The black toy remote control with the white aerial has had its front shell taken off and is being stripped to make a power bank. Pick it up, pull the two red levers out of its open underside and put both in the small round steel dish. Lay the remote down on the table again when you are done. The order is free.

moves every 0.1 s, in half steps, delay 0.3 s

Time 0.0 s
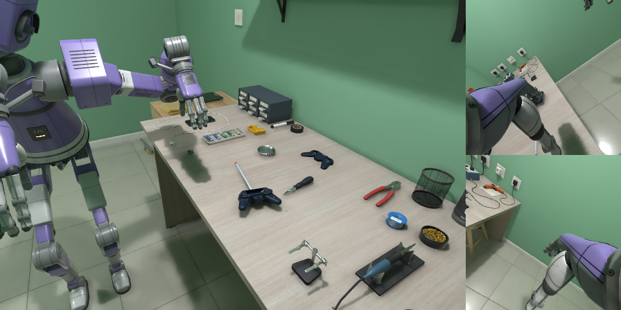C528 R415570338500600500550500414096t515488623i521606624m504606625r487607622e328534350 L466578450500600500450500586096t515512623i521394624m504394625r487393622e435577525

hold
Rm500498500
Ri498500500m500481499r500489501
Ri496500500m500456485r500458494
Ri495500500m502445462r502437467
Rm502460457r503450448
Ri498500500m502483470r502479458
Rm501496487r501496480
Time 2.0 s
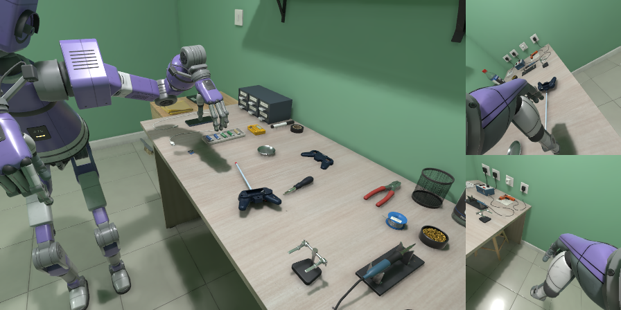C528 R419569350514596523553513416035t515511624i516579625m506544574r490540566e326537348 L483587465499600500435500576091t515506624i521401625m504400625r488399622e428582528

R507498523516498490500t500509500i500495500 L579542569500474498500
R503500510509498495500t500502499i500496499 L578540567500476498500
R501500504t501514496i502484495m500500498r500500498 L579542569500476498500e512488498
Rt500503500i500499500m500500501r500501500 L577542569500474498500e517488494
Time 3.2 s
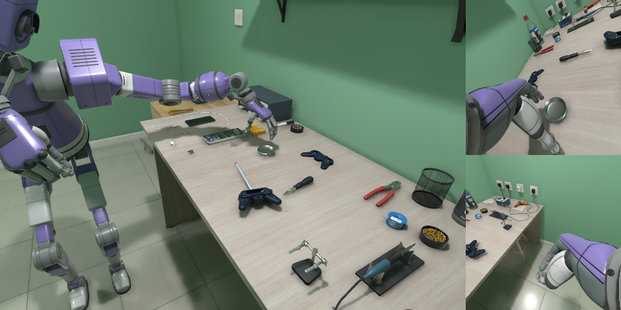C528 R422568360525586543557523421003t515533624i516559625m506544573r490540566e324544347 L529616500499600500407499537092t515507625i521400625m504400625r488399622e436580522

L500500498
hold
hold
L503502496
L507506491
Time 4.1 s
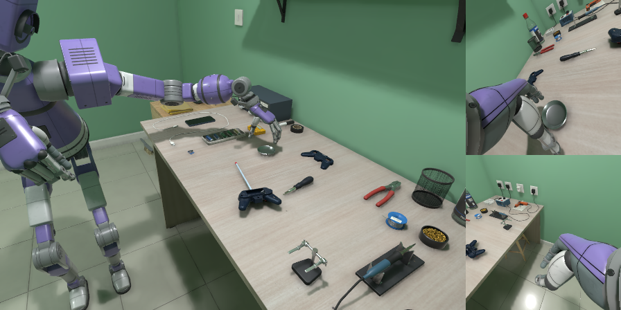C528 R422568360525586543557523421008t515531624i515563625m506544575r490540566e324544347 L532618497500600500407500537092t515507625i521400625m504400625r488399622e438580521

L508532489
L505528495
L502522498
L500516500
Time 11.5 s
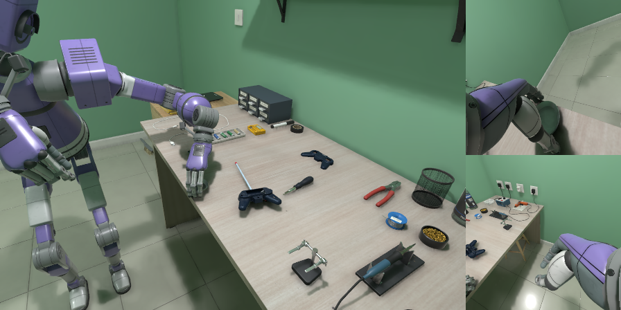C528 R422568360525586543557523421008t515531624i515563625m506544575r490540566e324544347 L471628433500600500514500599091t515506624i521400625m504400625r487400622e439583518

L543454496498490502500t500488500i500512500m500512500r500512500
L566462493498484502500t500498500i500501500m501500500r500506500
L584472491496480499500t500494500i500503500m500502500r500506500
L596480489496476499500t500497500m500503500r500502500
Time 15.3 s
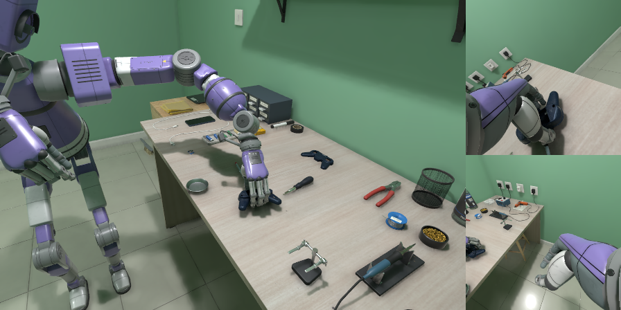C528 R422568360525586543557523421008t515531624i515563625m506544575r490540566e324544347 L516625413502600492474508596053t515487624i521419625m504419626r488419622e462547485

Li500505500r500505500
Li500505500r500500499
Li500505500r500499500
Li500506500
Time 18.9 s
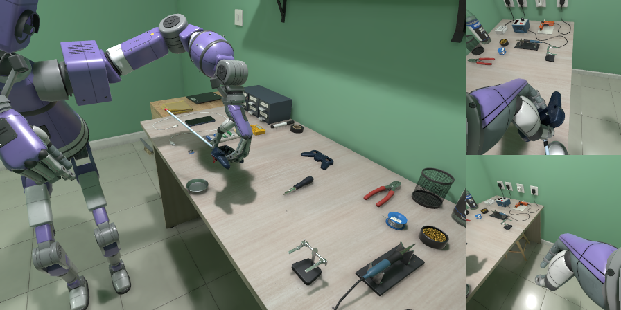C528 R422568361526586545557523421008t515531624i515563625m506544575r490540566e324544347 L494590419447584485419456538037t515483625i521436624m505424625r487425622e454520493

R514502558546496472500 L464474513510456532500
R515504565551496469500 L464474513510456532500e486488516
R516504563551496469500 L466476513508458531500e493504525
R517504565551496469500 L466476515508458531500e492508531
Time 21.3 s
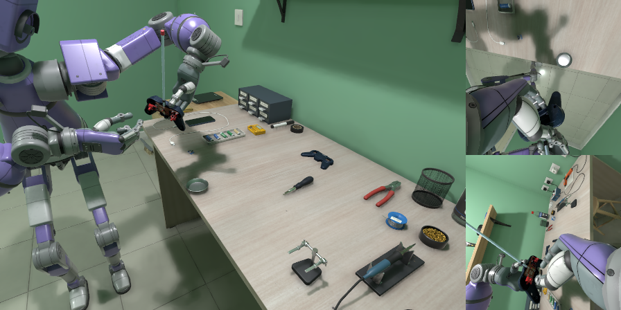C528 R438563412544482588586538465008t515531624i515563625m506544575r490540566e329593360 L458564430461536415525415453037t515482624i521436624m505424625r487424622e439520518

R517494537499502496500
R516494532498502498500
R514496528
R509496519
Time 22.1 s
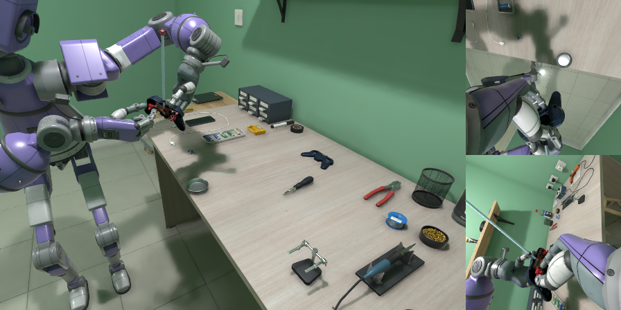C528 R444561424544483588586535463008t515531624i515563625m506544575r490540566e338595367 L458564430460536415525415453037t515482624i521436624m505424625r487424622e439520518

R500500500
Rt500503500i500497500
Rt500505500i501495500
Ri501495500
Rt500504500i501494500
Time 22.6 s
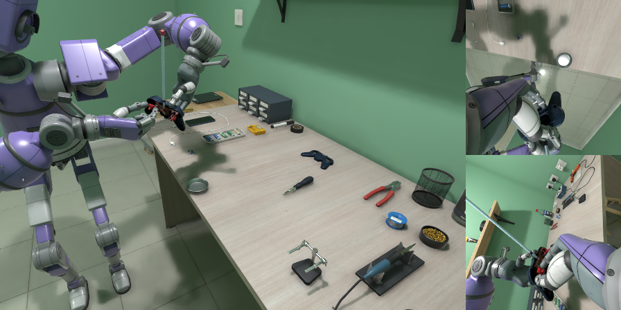C528 R444561426544483588586535463008t515531624i515563625m506544575r490540566e339596368 L458564430460536415525415453037t515482624i521436624m505424625r487424622e439520518

Rt500499500i500494500
Rt500501499i500498499
Rt501510497i502491496m500500498r500500499
Rt502519494i503484493m500500497r500500497
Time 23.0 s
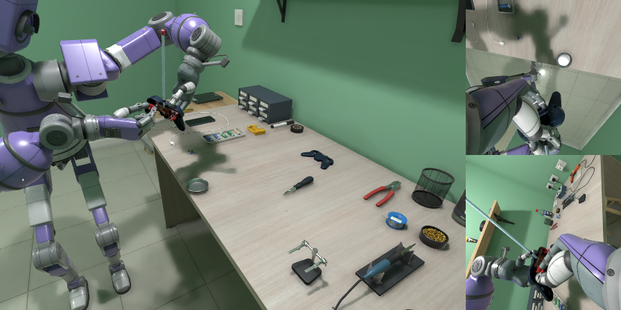C528 R444561425544483588586535463002t515534625i516558626m506544575r490540566e339596368 L458564430460536415525415453037t515482624i521436624m505424625r487424622e439520518

Rt502522492i504479491m500500497
R498500498t502517494i503483493m500500497r500500497
R497502495t501510497i502489496m500500497r500500497
R495504491t501508498i502491497m500500497 Lt500469491i500509498m499515496
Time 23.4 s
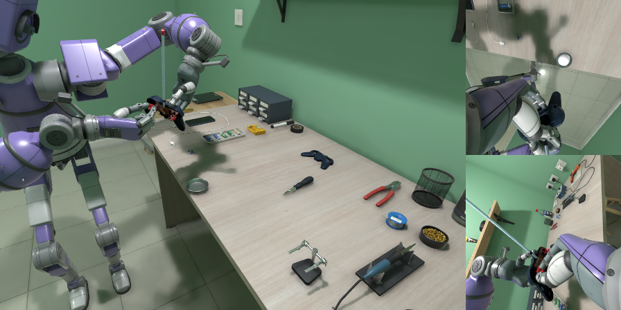C528 R444561426544483588586535463000t515536624i516557625m506544572r490540564e339596368 L458564430460536415525415453037t515482624i521436624m505424625r488424622e439520518

R494506485t501509497i501490496m500500497r500500497
R490510472t501509497i501491497m500500497
R483514463m500500497r500501497
R485514466m500500497
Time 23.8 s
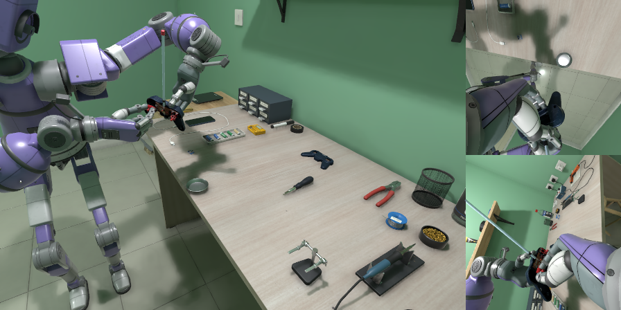C528 R444561424545483588586535463000t515535624i517557625m506544569r490540561e338596368 L458564430460536415525415453037t516482624i521436625m504424626r487424622e439520518

R487510474m500500497r500501498
R494506485
hold
Rm500501499r500501499
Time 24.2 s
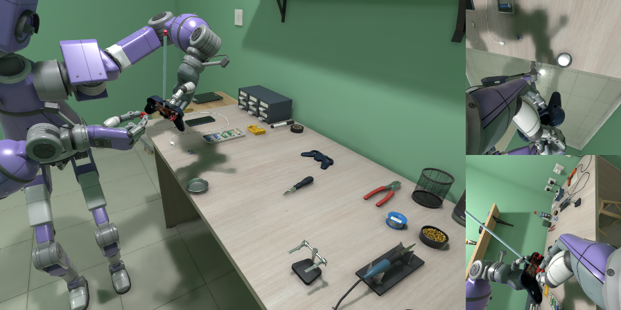C528 R440564416545483588586535463000t515536624i516557625m506544565r490541557e332595363 L458564430460536415525415453037t516482624i521435625m503424626r488424622e439520518

hold
R500502500498500498500
R504508499492500497500
R508518497486498498500 Lt498469491
R514530498474496496500
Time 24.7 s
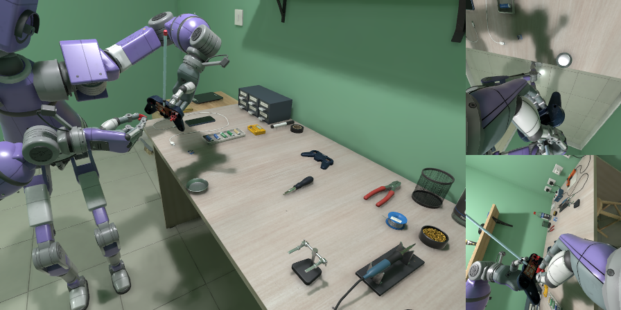C528 R440565416544483588587534463000t515536624i516557625m506545563r490543556e331594363 L458564430460536415525415453037t516482624i521435625m503424626r488424622e439520518

R521544497462494495500
R528558502453494491500t501510497i501490496r500501500e520468489
R535566507447494491500t502512496i502487495e529470496
R541574514443492490500t502514495i503486494e539476509
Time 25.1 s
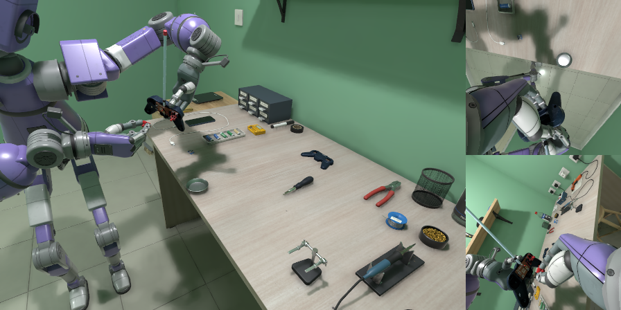C528 R442570416542495591588526460000t515536624i516557625m506545563r490543556e332592361 L458564430460536415525415453037t516482624i521435625m503424626r487424622e439520518

R543578524441492490500t502517494i503484494
R546580531439492490500t502519493i503482493
R548582535441494492500t503520492i503480491e557474526
R550582535441494492500
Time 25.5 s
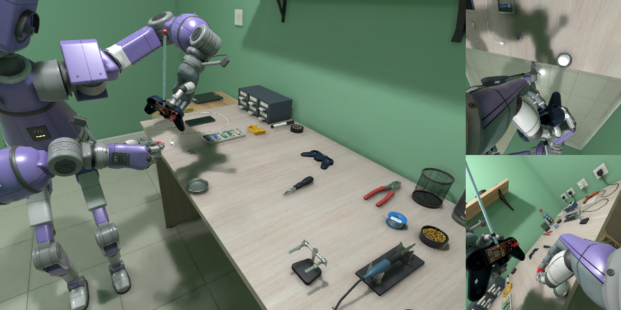C528 R450587418538529588592502460000t515536624i517556625m506545563r490543556e338586361 L458563430461536415525415453037t516482624i521435625m503424626r487424622e439520518

R548580535441492490500
R542570532449494491500e543520554
R536560529457496492500e535524553
R525544522468496496500e525516542
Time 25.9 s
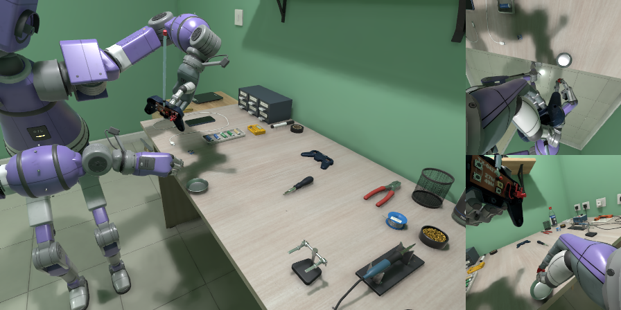C528 R461606425536563569593479470000t515536624i516556625m506545563r490543556e350581368 L458564430460536415525415453037t516482624i521435625m503424626r487424622e439520518

R516528512480498497500e517508526
R507514505490500499500t503517494i503484494e506504513 Lt497469491m501515495r501507498
Rt503511497i502490497e499502504
Rt502509497i501492497
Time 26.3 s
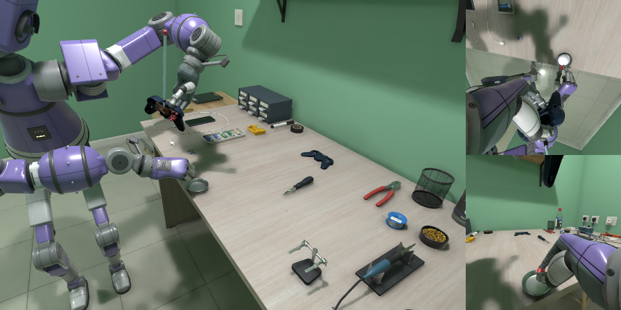C528 R468619429538578550593467482000t515536624i516556625m506545563r490543556e359585378 L459564430461536415525415453037t516482624i521435625m503424626r487424622e439520518

hold
hold
R503502505
R507506509
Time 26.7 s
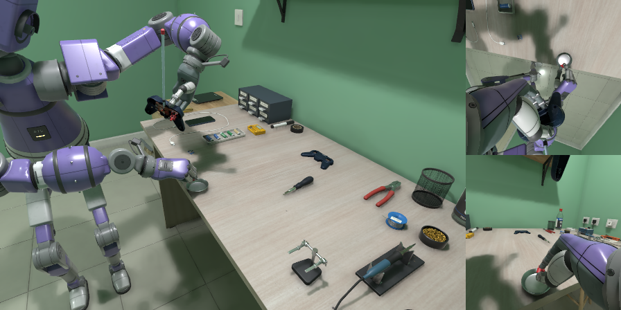C528 R468620430538579547593466483000t515536624i516557626m506545563r490543556e360585380 L458564430460536415525415453037t515482624i521436625m504424625r488424621e439520518

R508512513502500500500
R510518514
R510520514
R508522513
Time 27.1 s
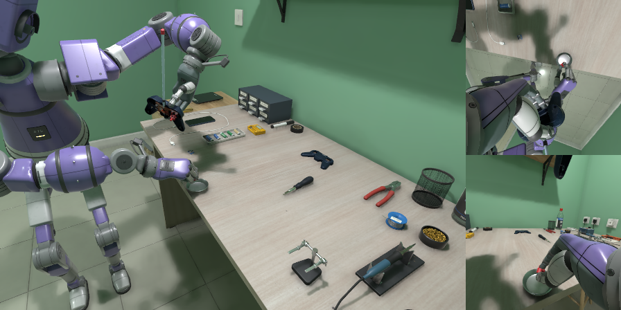C528 R470621431538579548593467482000t515536624i516557625m506545563r490543556e361586382 L458564430460536415525415453037t515482624i521436625m504424625r488424621e439520518

R505522507
R502516502
R500512500
R500508500t501507498i501493498
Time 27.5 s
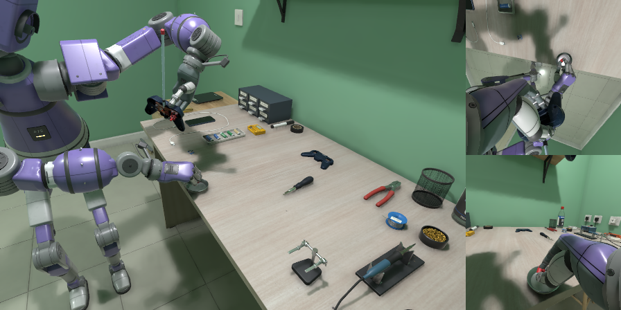C528 R471625434538579548593467482000t515536624i516557625m506545563r490543556e362587385 L458564430460536415525415453037t515482624i521436625m504424625r488424621e439520518

Rt500502499i500498499
Rt500499500i500501500
Rt500498500i500501500
Rt500498500i500501500
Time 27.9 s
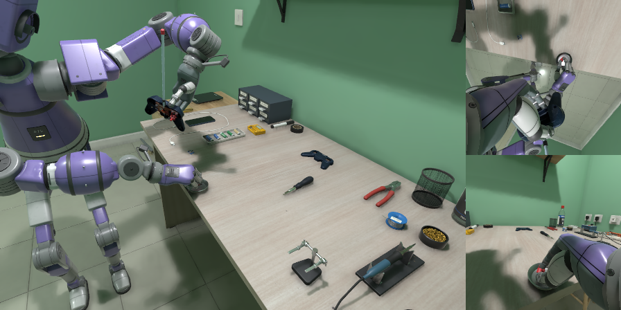C528 R471628434538579548593467482000t515536624i516557625m506545563r490543556e362588387 L458564430460536415525415453037t515482624i521436625m504424625r488424621e439520518

Rt500497500i500502499
Rt500496500i500503499
Rt499495501
hold
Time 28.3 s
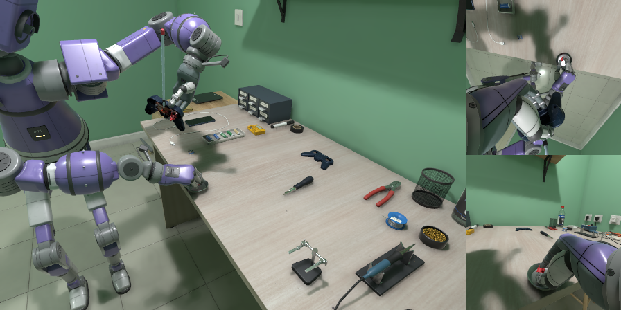C528 R471628434538579548593467482003t516535624i516559626m506545563r490543556e362588387 L458564430460536415525415453037t515482624i521436625m504424625r488424621e439520518

Rt499495501
Ri500500501
hold
hold
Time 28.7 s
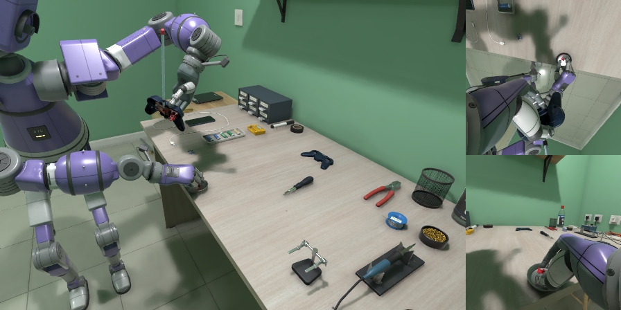C528 R471628434538579548593467482006t516533624i516562625m506545563r490543556e362588387 L458564430460536415525415453037t515482624i521436625m504424625r488424621e439520518

Rt498496501
hold
R500500500 Lt499469491i500508498r501506499
R500492500 L500500500502498500500
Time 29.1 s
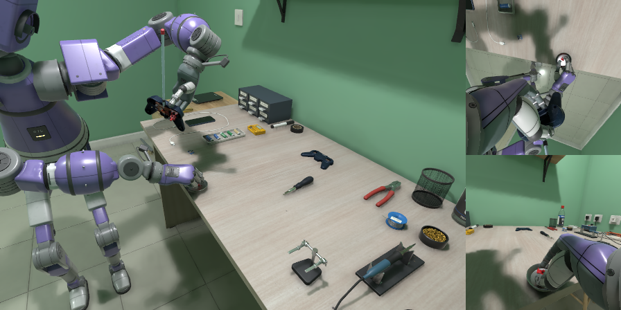C528 R471627434538579548593467482007t516532624i516562626m506545563r490543556e362588386 L458564430460536415525415453037t515482624i521436625m504424625r488424621e439520518

R500482500500500498500 L500500500504496501500
R496464497503500494500t499500500i499500500m500500502r500499502 L500500502504496503500
R491448491505500491500t500502500m500499505r500498505 L500500502504496503500
R483440479511498481500t501502500m500497506r500497507 L500498500504496503500
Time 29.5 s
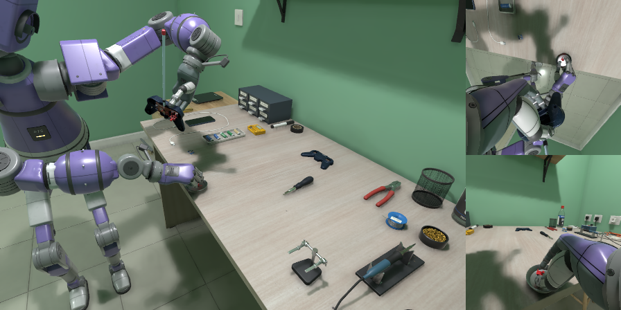C528 R471626434538579548593466482010t515529624i516562626m506545563r490543556e362588386 L458564430461536415526416452037t515482624i521435625m504424625r488424621e439520518

R476436468518496470500m500499506r500498506
R467436459524494459500m500501504r500499505 L500500500
R462440454527492451500m500501504
R458442450529492448500
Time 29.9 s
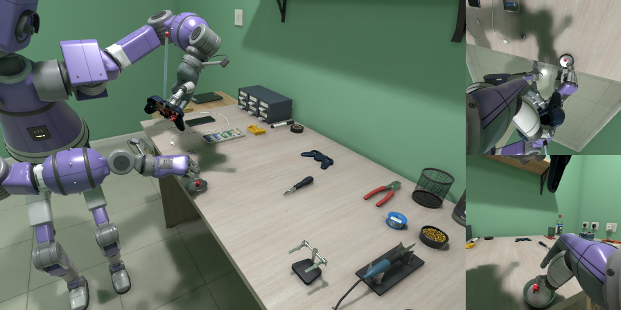C528 R469614431546571553588457480008t515530625i515563626m507543568r490541562e358588381 L459564430463538415529418451037t515482624i521435625m504424625r488424621e438519518

R458444450532492446500e459510472
R461444448532492446500m500500502e477494477
R465442447532494444500e491496491
R467438459532494444500i500501500e507506509
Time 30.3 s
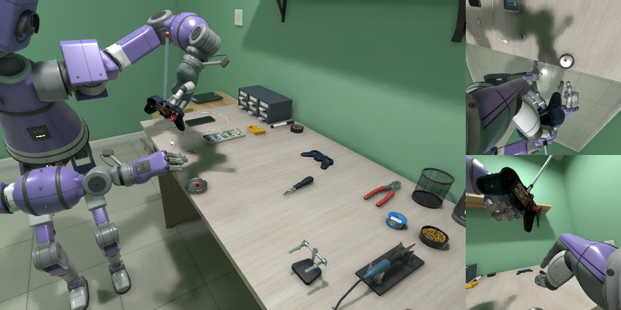C528 R461600421563539567570433474008t515530625i515563626m507544573r490540566e345596373 L459564430463538415529418451037t515482624i521435625m504424625r488424621e438519518

R472440470529494448500e519510525
R478442481527492453500e530504530
R485448490524494459500e536494529
R492462497518496470500e531494524
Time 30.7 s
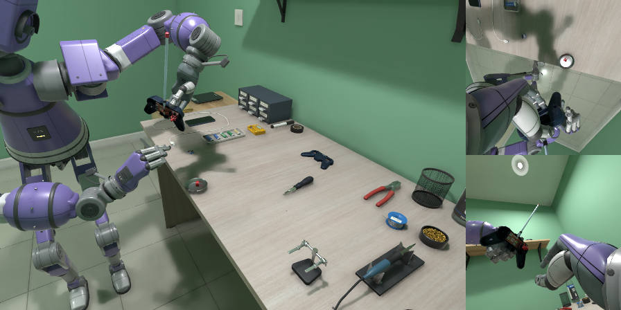C528 R454585411567496574540418459008t515530625i515563626m507544574r490540566e343596371 L458564430463538415529418451037t515482624i521435625m504424625r488424621e438519518

R496474499511498481500e522496519
R498488500
R498498500502500498500
hold
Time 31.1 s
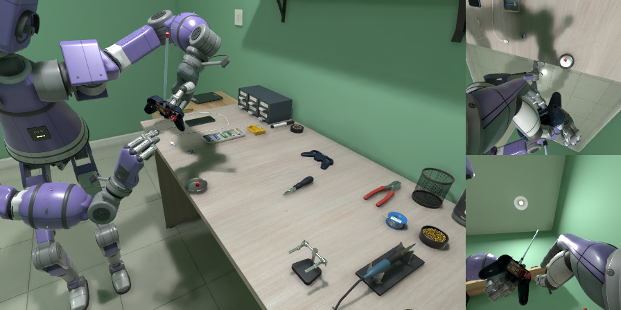C528 R450573409558466574519417447008t515530625i515563626m507544574r490540566e350595377 L459564430463538415529418451037t515482624i521435625m504424625r488424621e438519518

hold
R505498505
R511494512498500500500
R515490520
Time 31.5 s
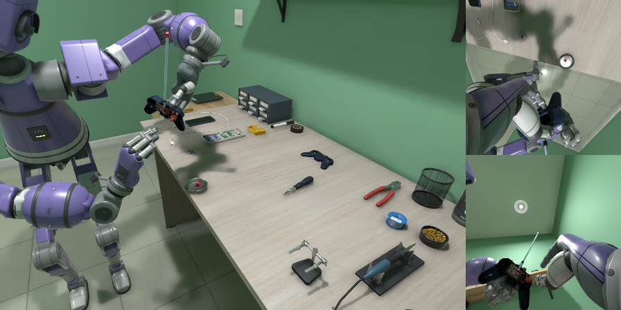C528 R450573409558465574519418446008t515530625i515563626m507544574r490540566e350595378 L459564430463538415529418451037t515482624i521435625m504424625r488424621e438519518

R521486525496500497500
R524482530496500497500
R526484532496500499500 Lt500469491m500516494
R522486527
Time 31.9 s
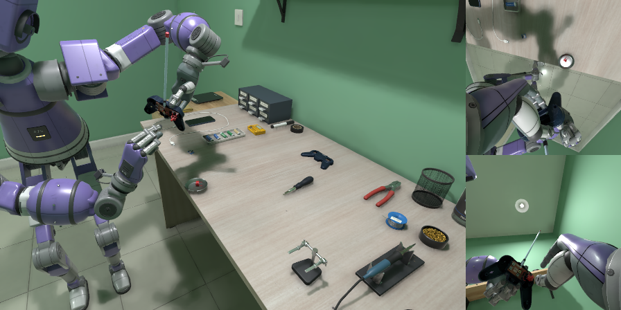C528 R453572412558466574518417447008t515530625i515563626m507544574r490540566e352595379 L459564430463538415529418451037t515482624i521435625m504424625r488424621e438519518

R519488523
R514492518
R510494514
R507496509
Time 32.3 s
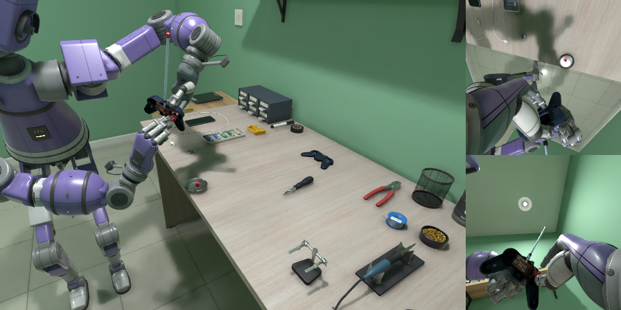C528 R458568419557467575517416449008t515530625i515563626m507544574r490540566e358592384 L459564430463538415529418451037t516482624i521435625m504424625r488424621e438519518

R503498505
hold
hold
R500500500t500503500i500496500
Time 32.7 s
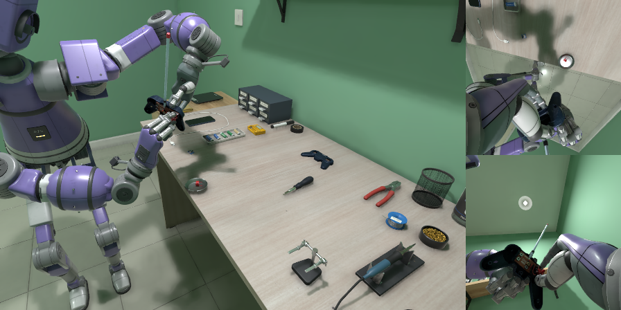C528 R460567421557467575518416449008t515530625i515563626m507544574r490540566e360591387 L459564430463538415529418451037t516482624i521435625m504424625r488424621e438519518

Rt500506500i501494500
Ri501493500
Rt500505500i501493500
Rt500500499i501492499
Rt500502499i501494499
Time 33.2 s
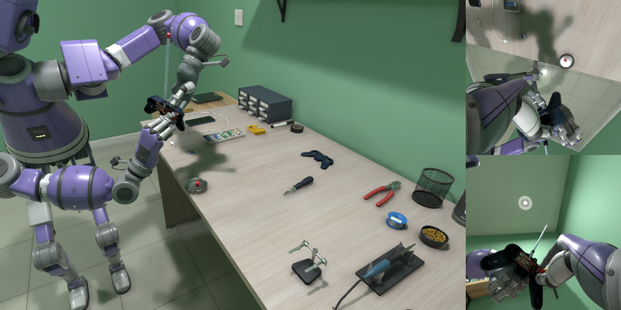C528 R460567421558467575518416449003t515534625i516560626m507544574r490540566e360591387 L459564430463538415529418451037t516482624i521435625m504424625r488424621e438519518

Rt501510497i502489496m500500498r500500499
Rt501518494i503482492m500500497r500500497
Rt502523491i504477489m500500497
R500502498t501515495i503483493m500500497r500500497
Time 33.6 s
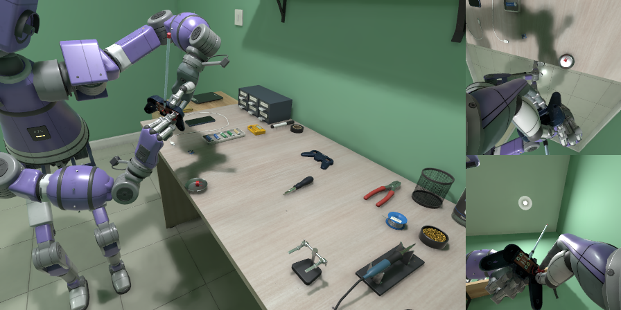C528 R460567421558467575518416449001t515534624i516557627m507544574r490540566e360591387 L459564430463538415529418451037t516482624i521435625m504424625r488424621e438519518

R499502496t500509497i502488495m500500497r500500497
R495504491m500500497
R492506483m500500497r500500497
R488510472t501509497i501491497m500500497
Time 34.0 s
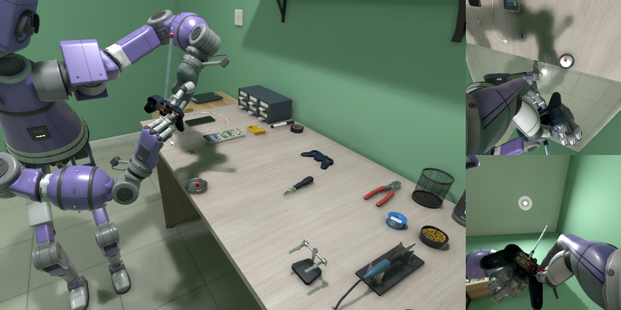C528 R460567421557467575517416449000t515536624i516557626m507544570r490540561e360591387 L459564430463538415529418451037t517482624i521435625m504424625r488424621e438519518

R485512464m500500497r500501497
R485512464
R488510472m500500497
R494506485r500501499 Lt497470491i500509497m500515495
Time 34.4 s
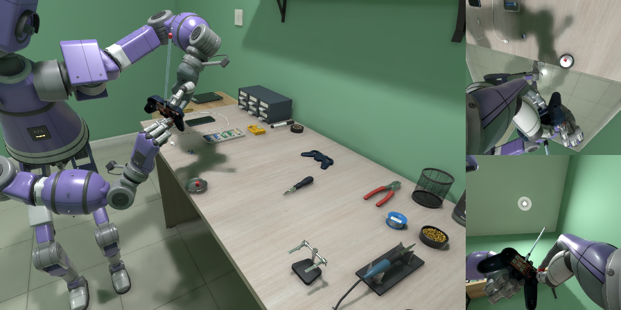C528 R458569417558467575518416449000t515537624i516554625m507544567r490540559e359592385 L459564430463538415529418451037t516482624i521435625m504424625r488424621e438519518

hold
Rm500501499r500501499
hold
R500500502498500500500
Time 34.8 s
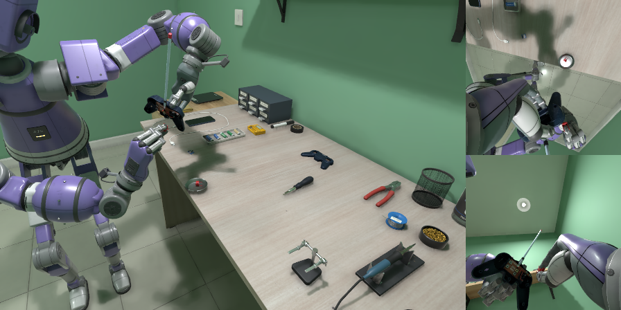C528 R456570411558467575518416449000t515537624i516555625m507544564r490542557e356592382 L459564430463538415529418451037t516482624i521436625m504424625r488424621e438519518

R502506500495502505500
R502516500494502513500
R500526500489502523500
R502538500482504532500
